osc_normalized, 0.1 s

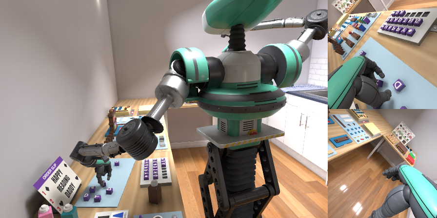R 413 -241 526, 0 0 -100, 100 0 0, 96, tips 15 -12 123, 21 106 124, 4 106 125, -13 107 122, -28 104 102. L 188 540 65, 0 -1 -100, -80 60 0, 18, tips 15 -23 124, 16 -70 125, 7 -43 74, -10 -41 66, -21 -39 59. Base. Camera -696 509 606, 93 -28 -25, -30 -95 -5

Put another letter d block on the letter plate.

[0.000, 0.000, 0.000, 0.000, 0.000, 0.000, -1.00, 0.000, 0.000, 0.000, 0.000, 0.000, 0.000, 0.000, 0.000, 0.000, 0.000, 0.000, 0.000, 0.000, 0.000, 0.000, -0.037, 0.119, 0.000, 0.003, 0.004, 0.131, 0.62, 0.000, 0.000, 0.000, 0.000, 0.000, 0.000, 0.000, 0.000, 0.000, 0.000, 0.000, 0.000, 0.000, 0.000, 0.000, 0.000, 0.000, 0.000]
